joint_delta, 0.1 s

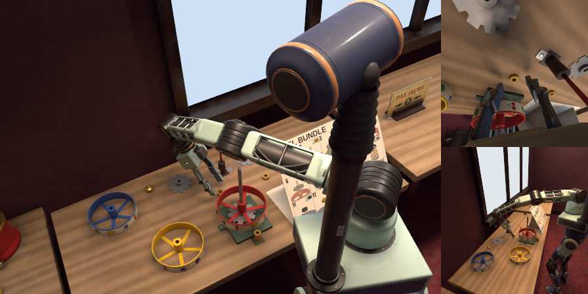R joints -55 84 -34 41 24 88 152, 458 352 51, -21 -43 -88, 89 -45 0, 58. Torso joints 428. Base. Camera -551 376 1166, 73 -4 -68, -13 -99 -7

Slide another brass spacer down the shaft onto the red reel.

R495503503528501473494492 B500500500
